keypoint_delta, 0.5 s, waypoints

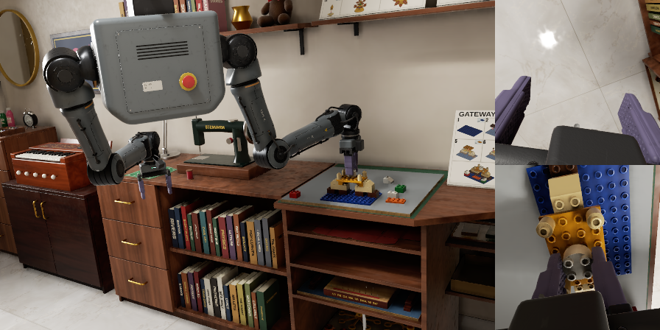R 338 494 1726, 0 100 0, -55 0 -84, 30. L -408 538 1809, 0 100 0, 93 0 36, 94. Base. Camera 1367, -2 25 97, 100 9 0

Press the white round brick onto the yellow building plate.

R500505500484499475517499525 L500500500 B500500500
